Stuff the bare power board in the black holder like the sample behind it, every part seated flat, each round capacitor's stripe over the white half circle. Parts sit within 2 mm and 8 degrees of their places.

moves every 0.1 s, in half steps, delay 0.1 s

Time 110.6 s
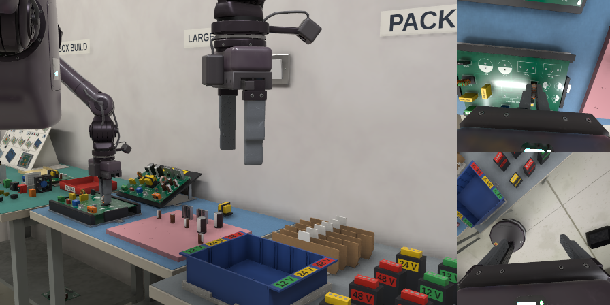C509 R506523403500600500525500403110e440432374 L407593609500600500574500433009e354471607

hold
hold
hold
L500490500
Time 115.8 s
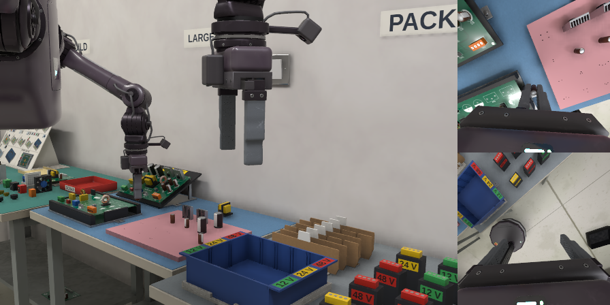C509 R506523403500600500525500403110e440432374 L432586598500600500525500403012e371478613

L436500523500578500500e443486483
L444508521500570500500
L451518518500560500500
L464522513500544500500
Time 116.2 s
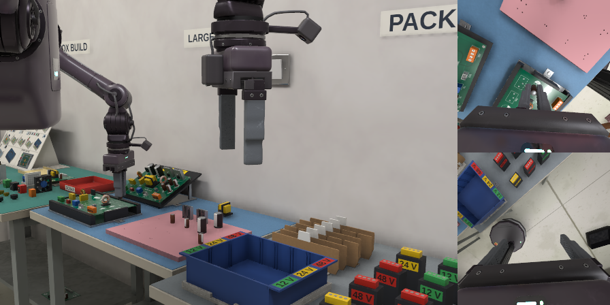C509 R506523403500600500525500403110e440432374 L419587603500600500469500405012e359474609

L479520508500526500500
L488512503500512500500
hold
hold
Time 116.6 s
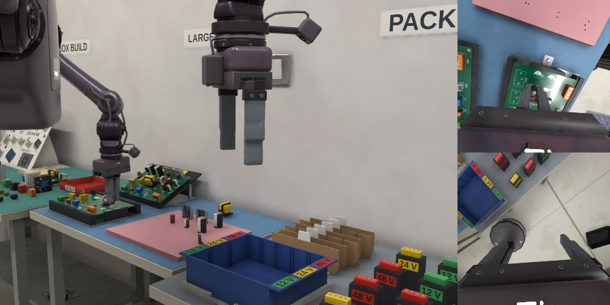C509 R507523403500600500525500403110e440432375 L414591605500600500448499415012e358473608

hold
hold
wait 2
L499500498
hold
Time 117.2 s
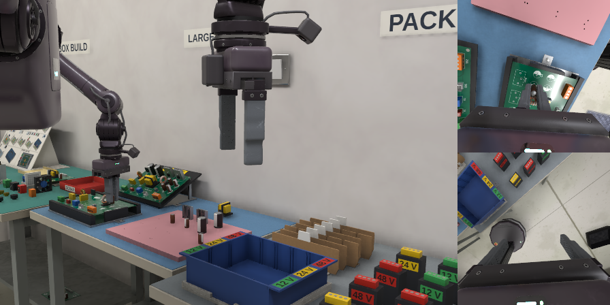C509 R506523403500600500525500403110e440432374 L413591605500600500448499415012e358473608

hold
hold
L501502498
L501506498
L498504501
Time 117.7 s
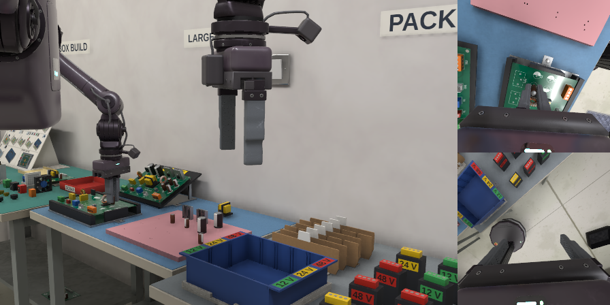C509 R506523403500600500525500403110e440432374 L414592605500600500448499415012e358473609

L494502502
L496504501
L498506499
L499504498
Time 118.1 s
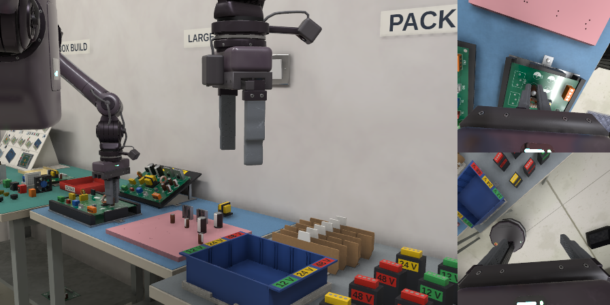C509 R506523403500600500525500403110e440432374 L413593605500600499448499415012e359473609

L500502500
hold
hold
L498498499502500499510
L498498499502500499508
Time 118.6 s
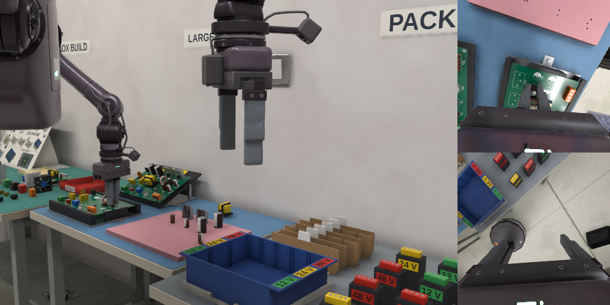C509 R506523403500600500525500403110e440432375 L414594605499600500448499415012e359473609

hold
hold
L500498500
L500484500
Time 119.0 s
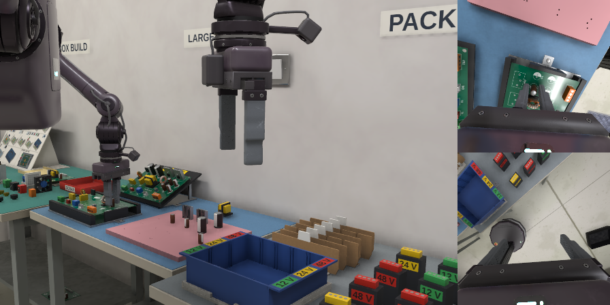C509 R506523403500600500525500403110e440432375 L413594605500600500448500415020e359473609

L501468498499498498500
L512462490499486498500
L527466484500472500507
L547480474498456501500
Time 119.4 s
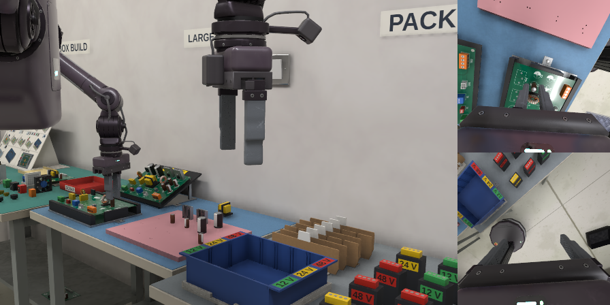C509 R506523403500600500525500403110e440432374 L415588605501600500452501412020e356472608

L565494464498440501500
L576498459501430502500
L579498458501424502500
L579498458500422500500
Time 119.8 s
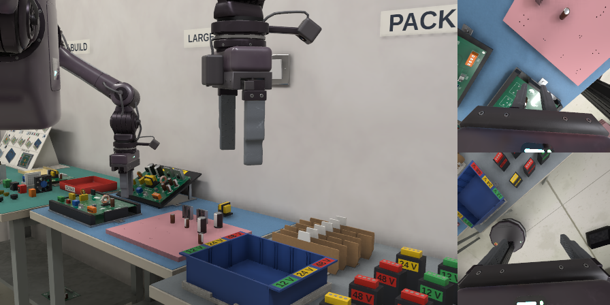C509 R507523403500600500525500403110e440432375 L428586598500600500492500400027e368477612

L579498456499420498500
L581500456500420500500e595524506
L579502456500424500500e596522499
L572512462500430500500e588520493
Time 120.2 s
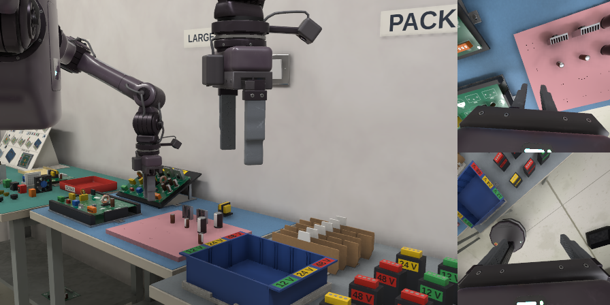C509 R506523403500600500525500403110e440433374 L447586588500600500550500414027e387483615

L559526466500438500500
L543528475500456500500
L523524485500474500500
L509514495
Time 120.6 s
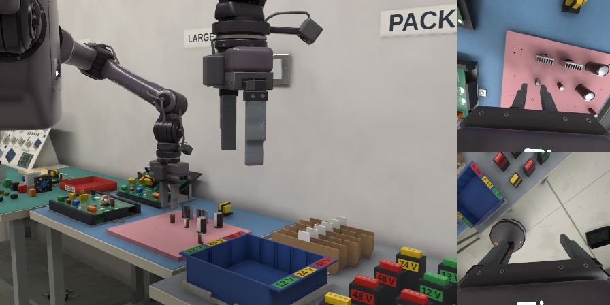C509 R507523403500600500525500403110e440433374 L461590581499600500583500444027e403487613

L500504500
L498498499499500498500
hold
L498500501
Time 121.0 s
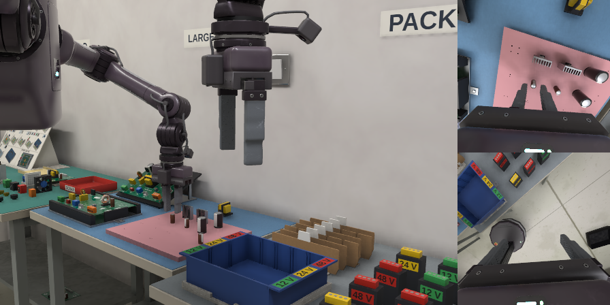C509 R506523403500600500525500403110e439433374 L462592580500600500585500448027e405489612

L498502501
L498516501
L499530502
L498528501
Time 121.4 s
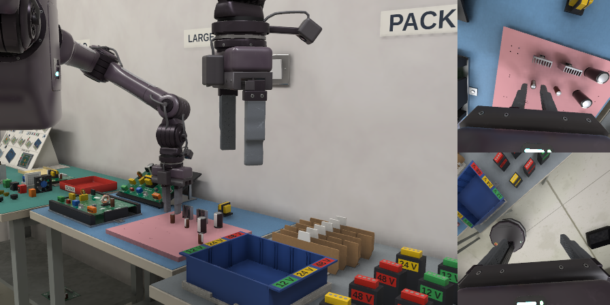C509 R507523403500600500525500403110e440433374 L462594580500600500585500448027e405489612

L498518501502500499481
L498508501
L498502501500500500500
hold
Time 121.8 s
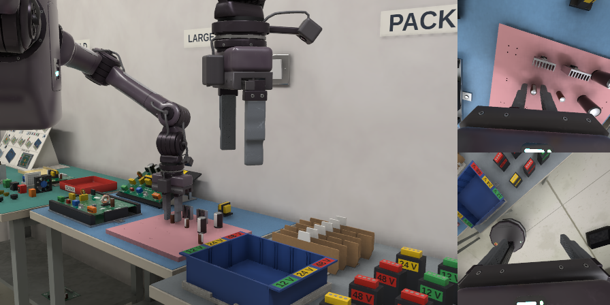C509 R507523403500600500525500403110e440433374 L462599581500600500585500448027e406491611

hold
hold
hold
hold
L498496499500500500495
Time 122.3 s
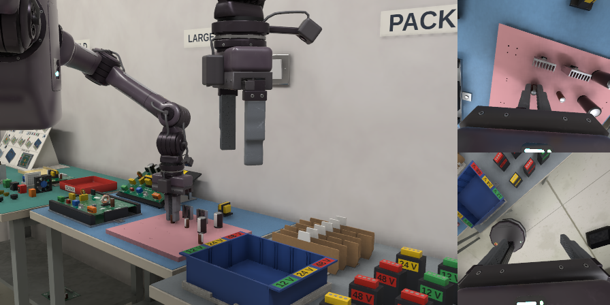C509 R507523403500600500525500403110e440433374 L462599581500600500585500448012e406491611

L498482499
L494462502500496500500
L481438508500486500500
L466422512500474500500
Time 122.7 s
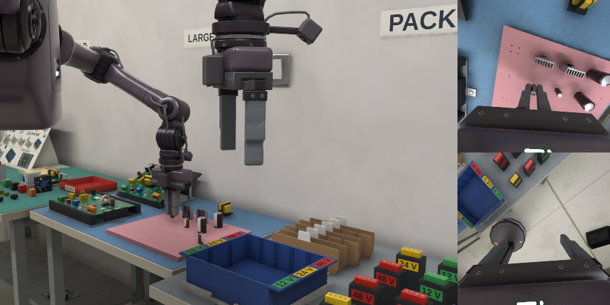C509 R507523403500600500525500403110e440433374 L461593581500600500587500450012e405490612

L443434519500456500500
L424458526500440500500
L413480530500430500500
L410494533498424501500
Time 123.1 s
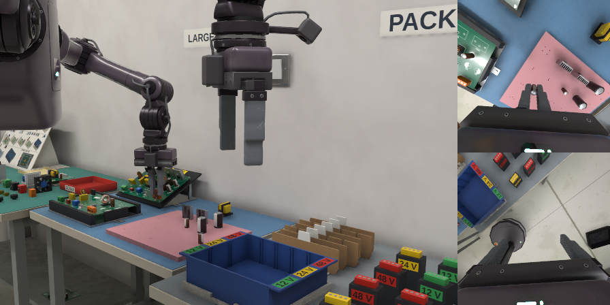C509 R506523403500600500525500403110e440433374 L448580585501600501599500486012e389483615

L408500533498422501500
L405502532498422501500
L405506532500424500500
L409512531500426500500e419474472
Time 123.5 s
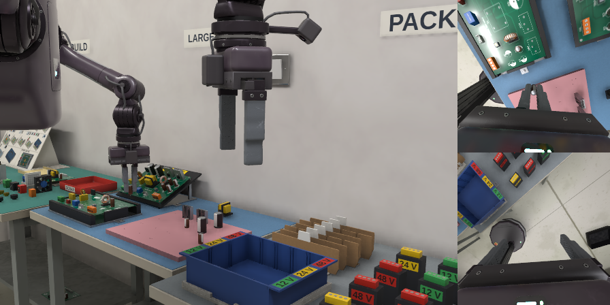C509 R506523403500600500525500403110e440433374 L428581593500600500590500544012e368476612

L417530528500432500500
L430546523500440500500
L449546517501458502500
L470534511500476500500
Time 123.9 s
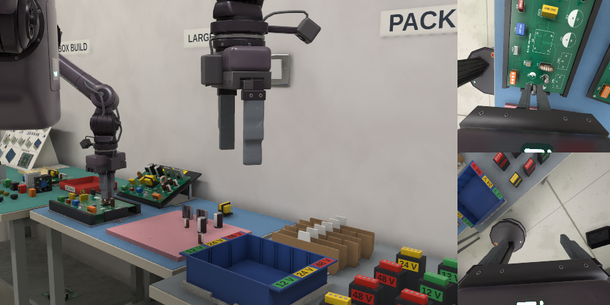C509 R506523403500600500525500403110e440433375 L410588598500600500558500581012e354471607

L485516504500488500500
hold
L498498499
hold
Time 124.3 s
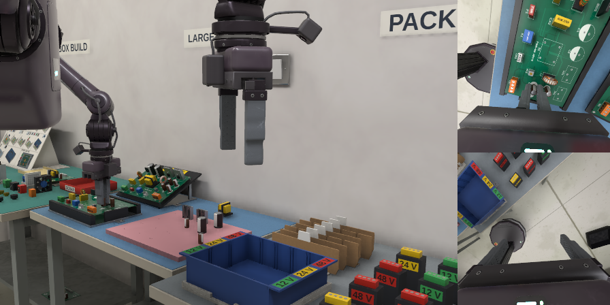C509 R507523403500600500525500403110e440432375 L408592599500600500551500586012e354471606

hold
L500504500
L502506499
L498504499
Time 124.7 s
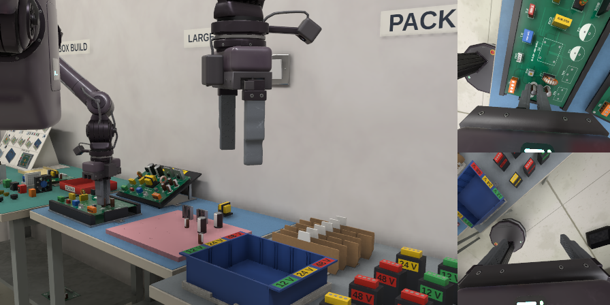C509 R506523403500600500525500403110e440432375 L408592599500600500552500586012e354471607

L494502502
L494504502
L498508499
L499506498
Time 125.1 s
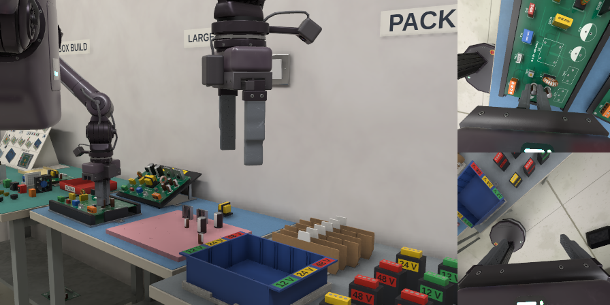C509 R506523403500600500525500403110e440432375 L408593599500600500552500586012e355471607

hold
hold
L498500501500500500510
L498500501500500500508
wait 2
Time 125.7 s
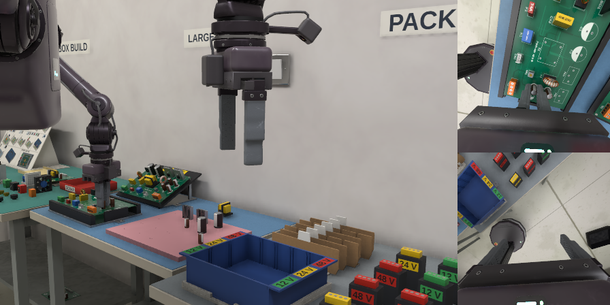C509 R506523403500600500525500403110e440432375 L408594599500600500552500586012e355471607

hold
hold
L499496498
L499482498
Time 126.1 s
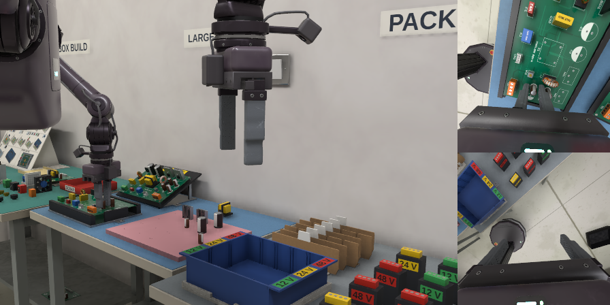C509 R506523403500600500525500403110e440433375 L408594599499600500552500586020e356471607

L501466498499504498500
L518454491499514498500
L536452481500526500507
L564470469500544500500
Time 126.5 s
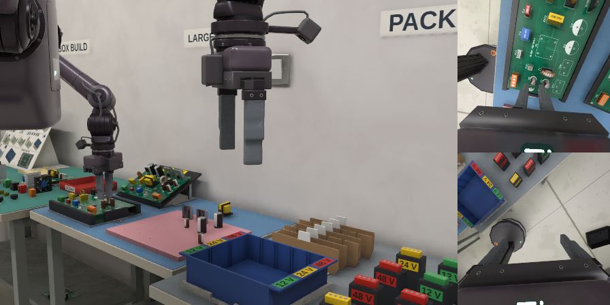C509 R506523403500600500525500403110e440432375 L411586598500600500558500581020e353470606

L588490460500560500500
L601498454501570502500
L606500450502576499500
L610498447502578499500
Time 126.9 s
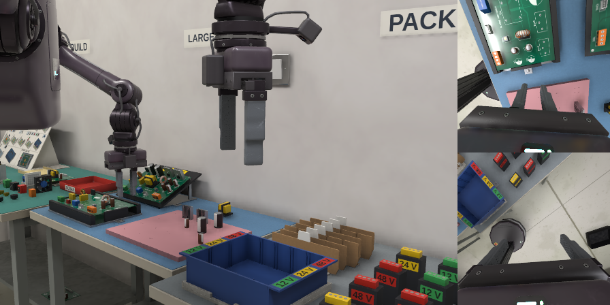C509 R507523403500600500525500403110e440432375 L431583589500600500589500546027e368477612

L608498448500578500500e629538506
L610500447500578500500e629524498
L606504450499574498500e624524483
L597520455500568500500e612524476
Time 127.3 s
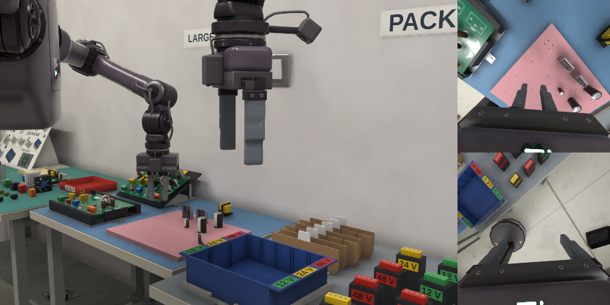C509 R506523403500600500525500403110e440433374 L456584578500600500599500487027e395485614

L582538459500558500500
L557538473499542498500
L533528484499526498500
L512514492
